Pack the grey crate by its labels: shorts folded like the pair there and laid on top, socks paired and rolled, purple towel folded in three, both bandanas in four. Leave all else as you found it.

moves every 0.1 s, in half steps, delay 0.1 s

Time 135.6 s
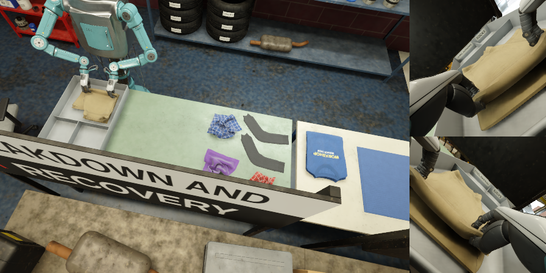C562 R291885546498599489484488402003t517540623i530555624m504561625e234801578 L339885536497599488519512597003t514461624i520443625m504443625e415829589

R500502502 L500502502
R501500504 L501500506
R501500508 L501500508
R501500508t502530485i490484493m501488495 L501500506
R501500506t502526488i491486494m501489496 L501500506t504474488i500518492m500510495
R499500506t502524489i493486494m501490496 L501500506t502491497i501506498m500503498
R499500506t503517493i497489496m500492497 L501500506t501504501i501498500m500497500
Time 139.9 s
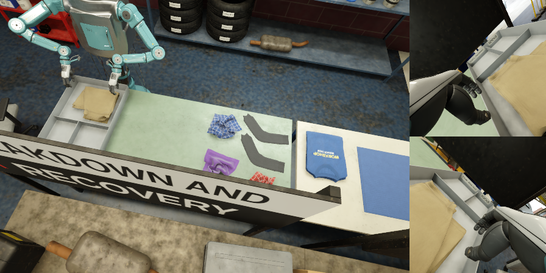C562 R274855538499599489486489401043t515518624i521576626m504576626e214776584 L355855525498599490522510597043t515483625i522424625m504423625e430817580

R502500500 B498515498
B498519498
B498523498
L502500500 B497527497
B496531496
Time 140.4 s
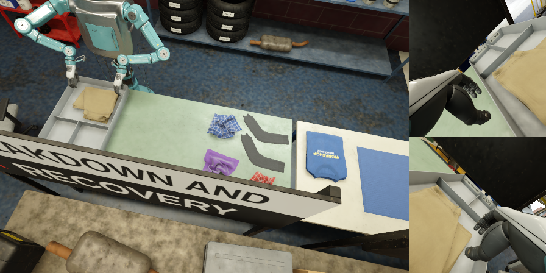C562 R284855538499599489486489402043t515518624i521576626m504576626e223776584 L365855524498599490523510597043t515483625i522424625m504423625e439817578

B496534496
B496537496
B496541496
B495544495
B494547495
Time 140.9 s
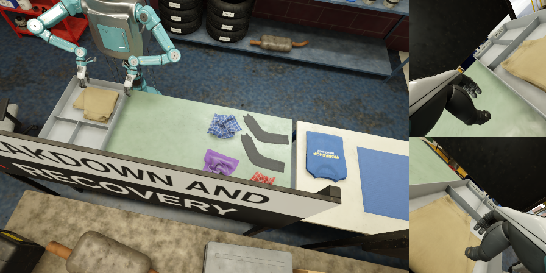C562 R303855537499599489484489402043t515518624i521576626m504576626e242776584 L384855522498599490524510596043t515483625i522424625m504423625e458817575

B494550494
B494553494
B494556494
B494558494
B494561493
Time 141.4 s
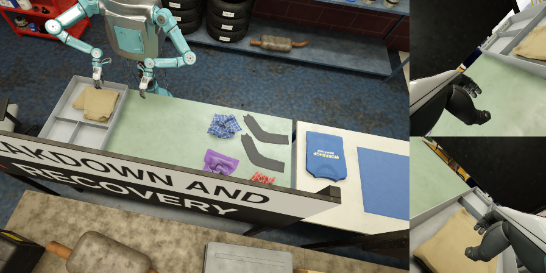C562 R330855535499599489482489402043t515518624i521576626m504576626e270776584 L411855519498599490527510596043t515483625i522424625m504423625e486817570

B493563493
B493565493
B493566493
B493568492
B492569492
